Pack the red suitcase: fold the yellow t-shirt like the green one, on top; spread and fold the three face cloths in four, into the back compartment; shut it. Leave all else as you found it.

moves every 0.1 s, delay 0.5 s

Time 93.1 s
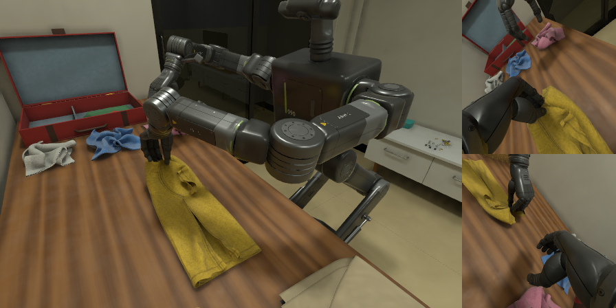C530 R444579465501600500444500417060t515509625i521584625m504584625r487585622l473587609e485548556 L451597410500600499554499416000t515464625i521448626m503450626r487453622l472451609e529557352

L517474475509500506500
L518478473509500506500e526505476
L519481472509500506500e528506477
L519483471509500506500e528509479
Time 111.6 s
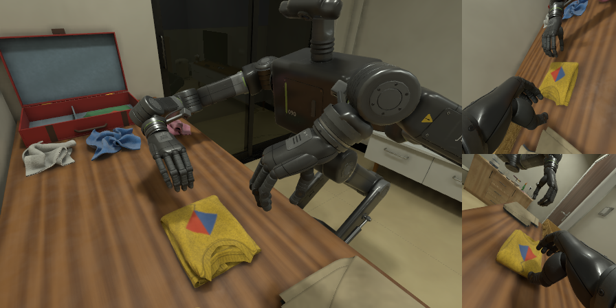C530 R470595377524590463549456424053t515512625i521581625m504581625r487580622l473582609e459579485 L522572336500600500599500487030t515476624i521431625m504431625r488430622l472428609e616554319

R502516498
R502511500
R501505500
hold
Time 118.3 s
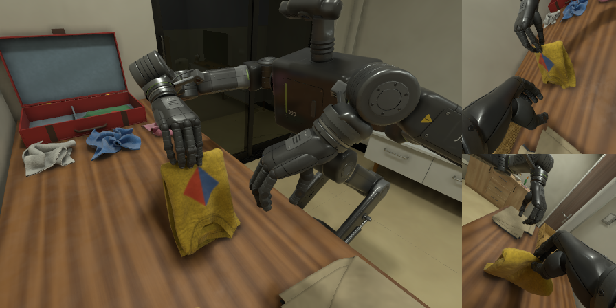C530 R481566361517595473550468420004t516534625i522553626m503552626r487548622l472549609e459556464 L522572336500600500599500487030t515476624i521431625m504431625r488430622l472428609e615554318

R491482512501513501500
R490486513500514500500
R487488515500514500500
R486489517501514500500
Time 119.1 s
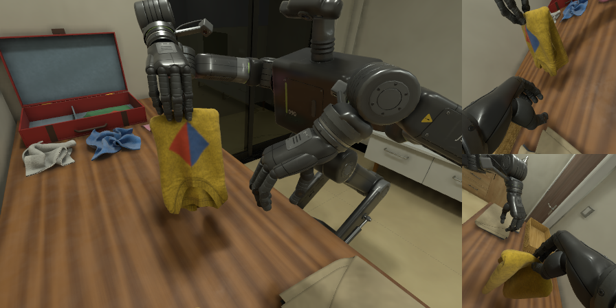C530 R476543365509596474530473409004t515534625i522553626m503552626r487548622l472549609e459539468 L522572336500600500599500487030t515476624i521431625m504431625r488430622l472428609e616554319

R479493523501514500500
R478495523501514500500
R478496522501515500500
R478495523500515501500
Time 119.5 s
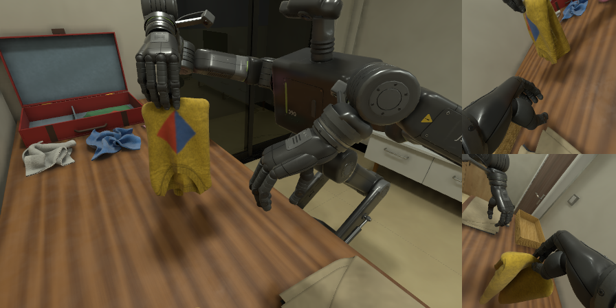C530 R470540372504596474511474404004t515534625i522553626m503553626r487548622l472549609e458536476 L522572336500600500599500487030t515476624i521431625m504431625r488430622l472428609e616554319

R479496522500515501500
R479497522501514500500
R479498521501514500500
R478499520500514500500e502494517
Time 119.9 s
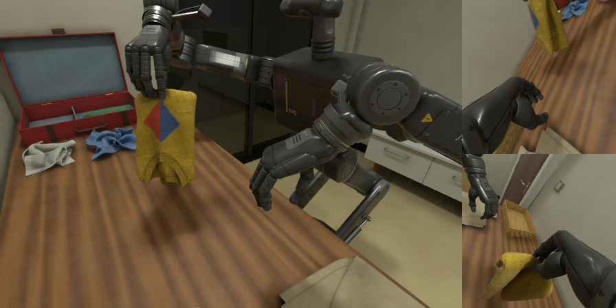C530 R462538381499597475492475404003t514534625i522553626m503553626r487548622l472549609e457533486 L522572336500600500599500487030t515476624i521431625m504431625r488430622l472428609e616553319

R477499520500515500500e502496516
R477499520500515500500e502496514
R477498519500514500500
R476499519500514501500
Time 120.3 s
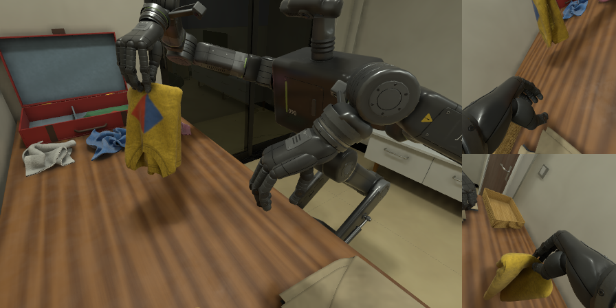C530 R453537389493597476473475407003t514534624i522553626m503553626r487548622l472549609e457531493 L522572336500600500599500487030t515476624i521431625m504431625r488430622l472428609e616553319

R475498519500514501500
R474499520500515500500
R474499520500515500500
R474499520501514500500
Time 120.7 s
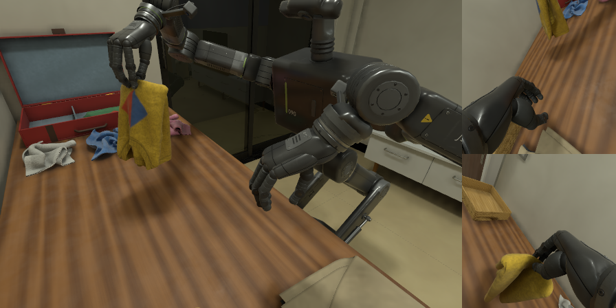C530 R443537396489597478455475414003t513534624i522553626m503553626r487548622l472549609e458530499 L522572336500600500599500487030t515476624i521431625m504431625r488430622l472428609e616554319

R479499516501511500500
R485499511500508500500
R493499506
R498499503500502501500
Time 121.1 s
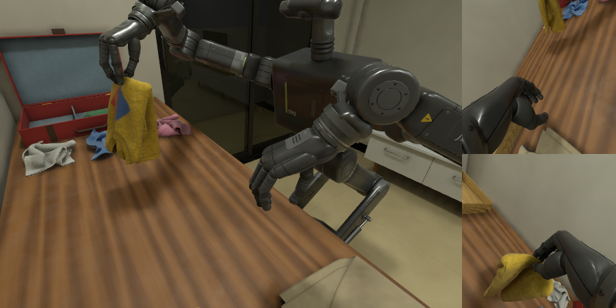C530 R433536404485597480440475424003t513534624i522553626m503553626r487548622l472549609e458530503 L522572336500600500599500487030t515476624i521431625m504431625r488430622l472428609e616554319

hold
hold
hold
hold
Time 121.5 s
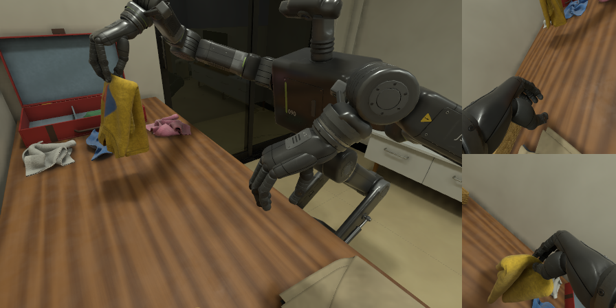C530 R424537410482597484428476435003t512534624i522552626m503553626r487548622l472549609e459530505 L522572336500600500599500487030t515476624i521431625m504431625r488430622l472428609e616554319

hold
R501498500
hold
hold
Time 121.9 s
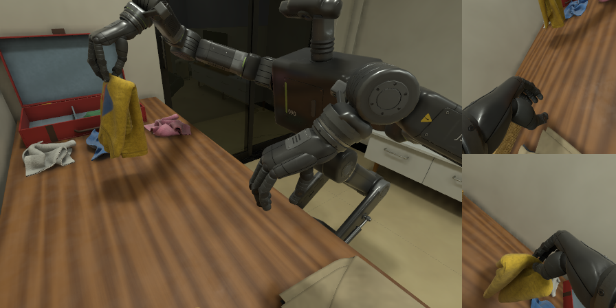C530 R424537410481597484427475436003t512534624i522552626m503553626r487548622l472549609e459530505 L522572336500600500599500487030t515476624i521431625m504431625r488430622l472428609e616554319

hold
hold
hold
hold
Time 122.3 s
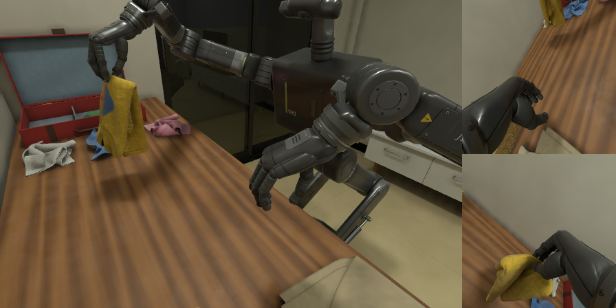C530 R424537410481597484427475436003t512534624i522552626m503553626r487548622l472549609e459530505 L522572336500600500599500487030t515476624i521431625m504431625r488430622l472428609e616554319

hold
hold
hold
hold
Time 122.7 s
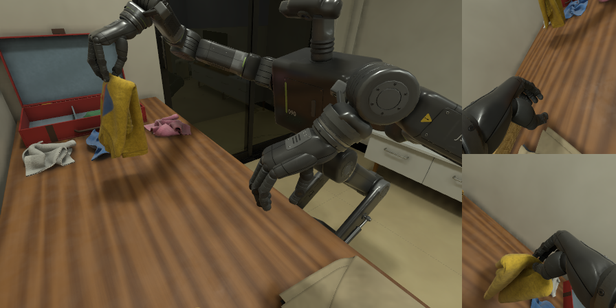C530 R424536410481597484427475436003t512534624i522552626m503553626r487548622l472549609e459530505 L522572336500600500599500487030t515476624i521431625m504431625r488430622l472428609e616554319

hold
hold
hold
hold
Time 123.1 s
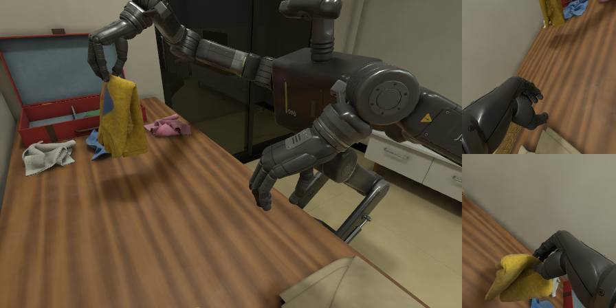C530 R424536410481597484427475436003t512534624i522552626m503553626r487548622l472549609e459530505 L522572336500600500599500487030t515476624i521431625m504431625r488430622l472428609e616554319

hold
hold
hold
hold
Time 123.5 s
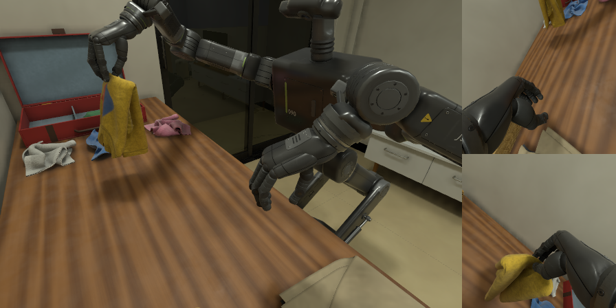C530 R424536410481597484427475436003t512534624i522552626m503553626r487548622l472549609e459530505 L522572336500600500599500487030t515476624i521431625m504431625r488430622l472428609e616554319

hold
hold
hold
hold
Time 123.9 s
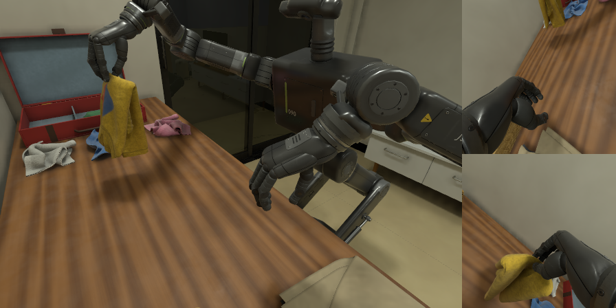C530 R424536410481597484427475436003t512534624i522552626m503553626r487548622l472549609e459530505 L522572336500600500599500487030t515476624i521431625m504431625r488430622l472428609e616554319

B500496500
B499488500
B497477500
R499499505499500499500 B496465500
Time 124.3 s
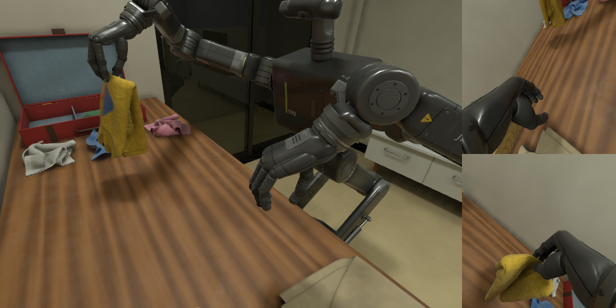C530 R424536410481597484427475436003t512534624i522552626m503553626r487548622l472549609e459530505 L522572336500600500599500487030t515476624i521431625m504431625r488430622l472428609e616554319

R499499506 B495454500
B494446500
B493440500
B492435499
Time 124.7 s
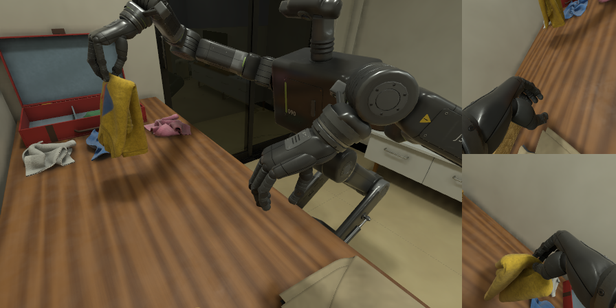C530 R423536411481597484427475436003t512534624i522552626m503553626r487548622l472549609e458530506 L521572337500600500599501487030t515476624i521431625m504431625r488430622l472428609e615554320

B492432499
B492431500
B492430500
B493433500
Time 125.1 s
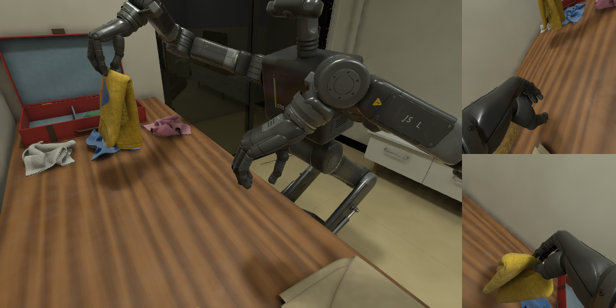C530 R416536425482597484427475436003t512534624i522552626m503553626r487548622l472549609e450530523 L514571351500600500599500487030t515476624i521431625m504431625r488430622l472428609e606554336

B493439500
B494445500
B495454500
B496463500
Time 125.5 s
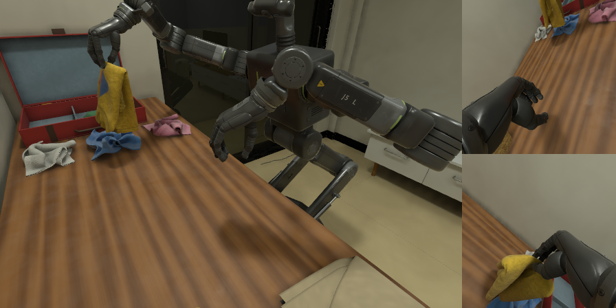C530 R403536452482597484427475436003t512534624i522552626m503553626r487548622l472549609e438530547 L501572378500600500599500487030t515476624i521431625m504431625r488430622l472428609e595554361

B497473500
B498485500
hold
hold
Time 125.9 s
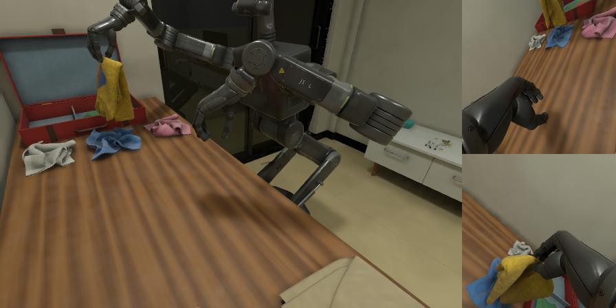C530 R392537474482597483427475436003t512534624i522552626m503553626r487548622l472549609e426530571 L490571400500600500599500487030t515476624i521431625m504431625r488430622l472428609e583554384

hold
hold
hold
hold
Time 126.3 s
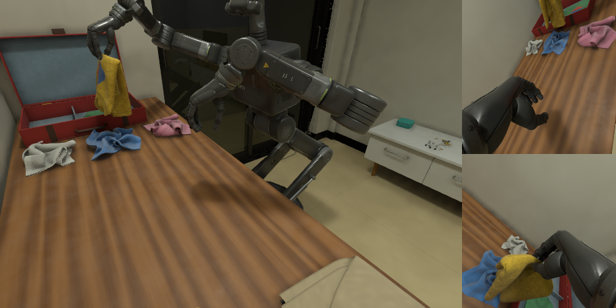C530 R385537487482597483427475436003t512534624i522552626m503553626r487548622l472549609e421530581 L483571413500600499599500487030t515476624i521431625m504431625r488430622l472428609e578554395

hold
hold
hold
hold
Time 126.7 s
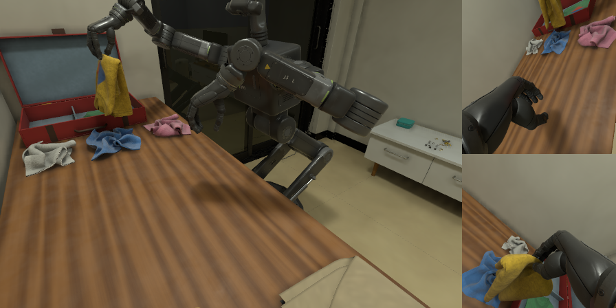C530 R386536486482597484427475436003t512534624i522552626m503553626r487548622l472549609e421530581 L484572412500600500599500487030t515476624i521431625m504431625r488430622l472428609e578554395

hold
hold
hold
hold
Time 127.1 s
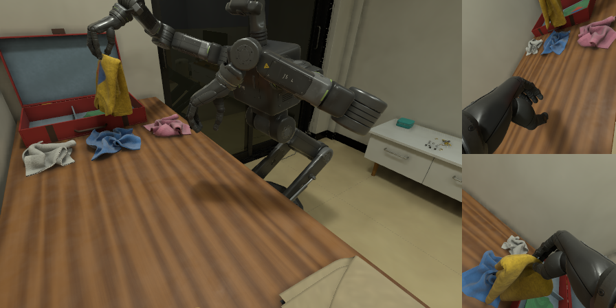C530 R386537487482597484427475436003t512534624i522552626m503553626r487548622l472549609e421530581 L484572413500600500599500487030t515476624i521431625m504431625r488430622l472428609e578554395

hold
hold
hold
hold
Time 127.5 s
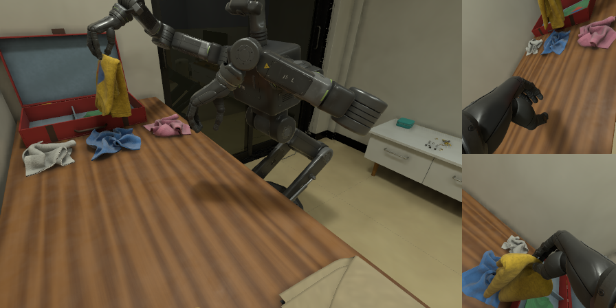C530 R386537486482597484427475436003t512534624i522552626m503553626r487548622l472549609e421530581 L484572413500600500599500487030t515476624i521431625m504431625r488430622l472428609e578554395

hold
hold
hold
hold
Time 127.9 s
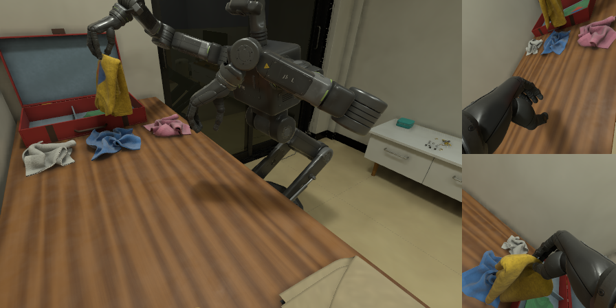C530 R386537486482597484427475436003t512534624i522552626m503553626r487548622l472549609e421530581 L484572413500600500599500487030t515476624i521431625m504431625r488430622l472428609e578554395

hold
hold
hold
hold
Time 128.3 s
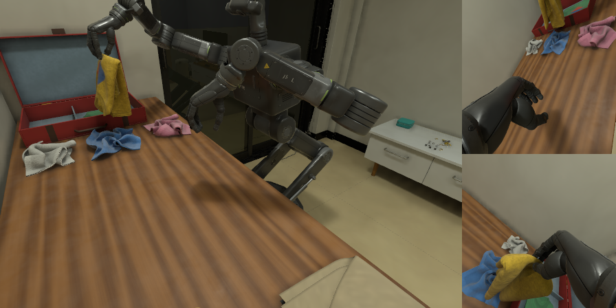C530 R386537486482597484427475436003t512534624i522552626m503553626r487548622l472549609e421530581 L484572413500600500599500487030t515476624i521431625m504431625r488430622l472428609e578554395

hold
hold
hold
hold
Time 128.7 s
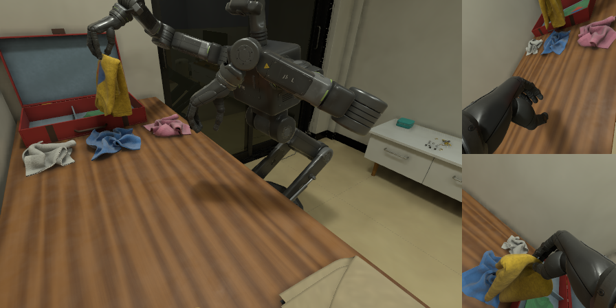C530 R386537486482597484427475436003t512534624i522552626m503553626r487548622l472549609e421530581 L484572413500600500599500487030t515476624i521431625m504431625r488430622l472428609e578554395

hold
hold
hold
hold
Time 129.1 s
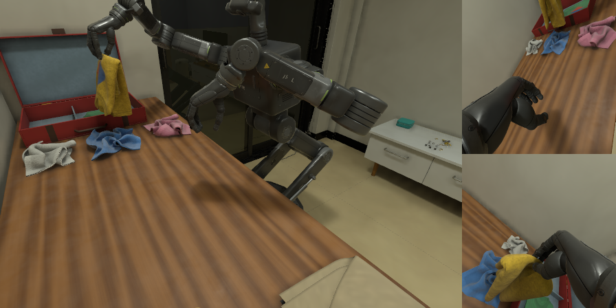C530 R386537486482597484427475436003t512534624i522552626m503553626r487548622l472549609e421530581 L484572413500600500599500487030t515476624i521431625m504431625r488430622l472428609e578554395

R497498504 L495497505500501500500
R493496508500501500500 L488495509500502501500
R487495512 L481493515500504501500
R484495515500502500500 L476492518500505502500
R483495516 L474492521501506502500
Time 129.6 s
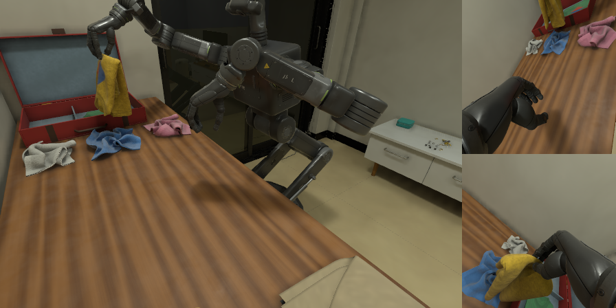C530 R386537486482597484427475436003t512534624i522552626m503553626r487548622l472549609e421530581 L484572413500600500599500487030t515476624i521431625m504431625r488430622l472428609e578554395

R483495517500502500500 L474492521501506502500
R483495516500502500500 L475492520500505502500
R483495516 L475492520500505502500
R483496516500502501500 L475492521500505502500
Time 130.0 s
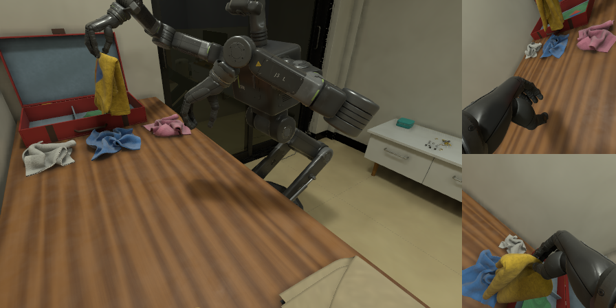C530 R383536489482597484427476437003t512534624i522552626m503553626r487548622l472549609e421530582 L480570415499600500599501485030t515476624i521431625m504431625r488430622l472428609e573554394

R483497516 L475492522501506502500
R482497516500502500500 L475492522501506502500e471495503
R483497516500502500500 L476493522501506502500e472496504
R483497516 L476493522500505502500
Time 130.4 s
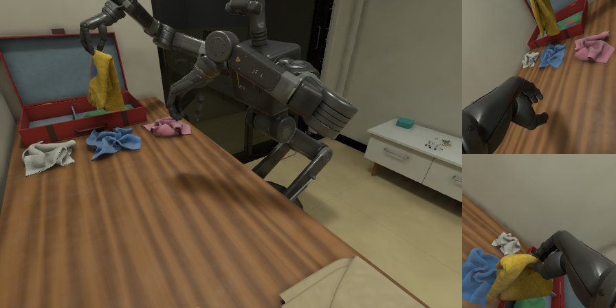C530 R375534495481597484425476439003t512534624i522552626m503553626r487548622l472549609e421531585 L468567424496600501597504476030t515476624i521431625m504431625r488430622l472428609e560554393

R483497516499502501500e501500505 L476493522500505502500
R483498516499502500500e500500504 L476493523500505502500
R483499516500502500500e500500503 L476493523501506503500
R484500516e499502502 L477495522501507503500
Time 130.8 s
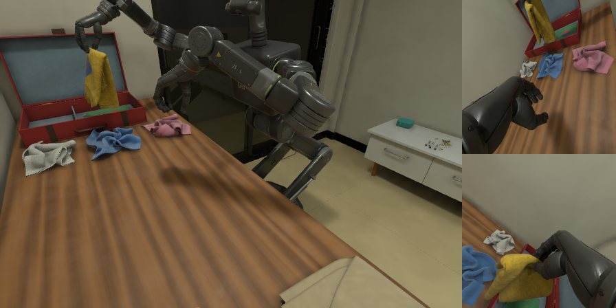C530 R368533502481597485424476440003t512534624i522552626m503553626r487548622l472549609e421532587 L457565432495600502595506468030t515476624i521431625m504431625r488430622l472428609e547554393

R483499516500502501500e500500501 L477494522501508503500
R483499516 L478494523502509503500
R483499516500502500500 L478493524502510503500
R484501515 L479495523502511503500
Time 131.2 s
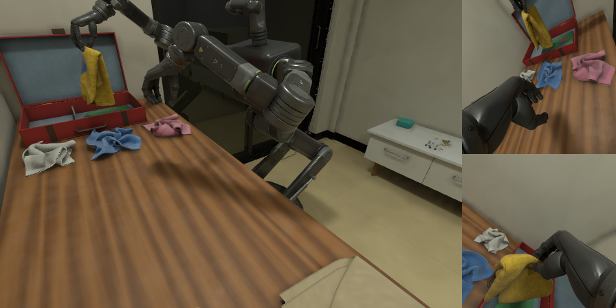C530 R361533508480597485422475442003t512534624i522552626m503553626r487548622l472549609e422532589 L448562441492600503592508462030t515476624i521431625m504431625r488430622l472428609e535552396

R484501515500501500500 L478495523502511503500
R484501515500502501500 L478495523503511503500
R484500515 L479495523503510503500
R484501515 L479495524502511504500
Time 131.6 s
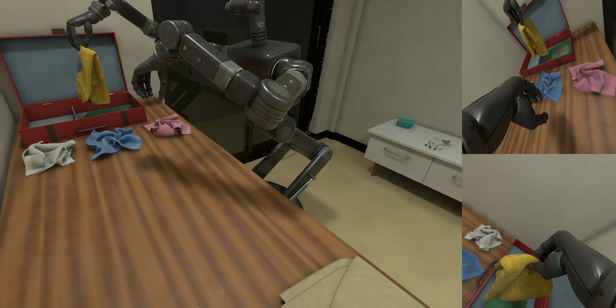C530 R353533514480597485421475444003t512534624i522552626m503553626r487548622l472549609e422532590 L438560450489599506587512452030t515476624i521431625m504431625r488430622l472428609e524551400

R484502515500501500500 L479495524502511504500
R484503515500502500500 L479495524502511503500
R485503514 L481496523503510503500
R488502511 L485496519502508503500
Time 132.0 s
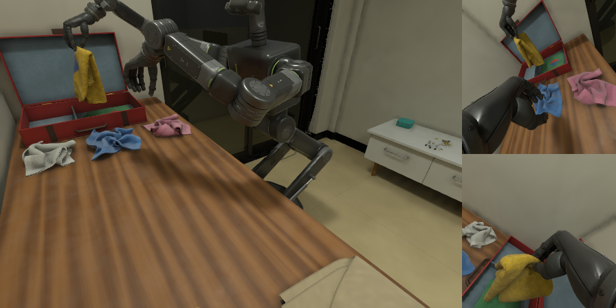C530 R346534520480597486420475446003t512534624i522552626m503553626r487548622l472549609e422533590 L428559460487599511578517440030t515476624i521431625m504431625r488430622l472428609e514552406

R492500508500501500500 L490497514501506502500e488496512
L496498507e494496506
R501498501
L501499500
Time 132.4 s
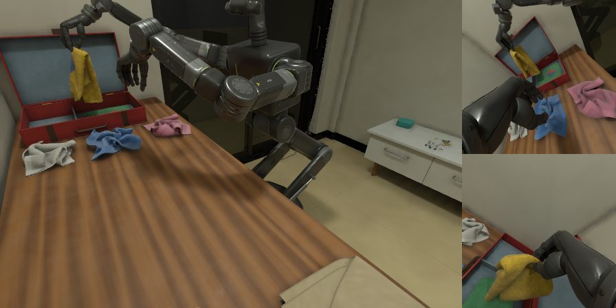C530 R339536526480597486419475447003t512534624i522552626m503553626r487548622l472549609e421534589 L420557470486598516567521429030t515476624i521431625m504431625r488430622l472428609e504553414

hold
hold
hold
hold
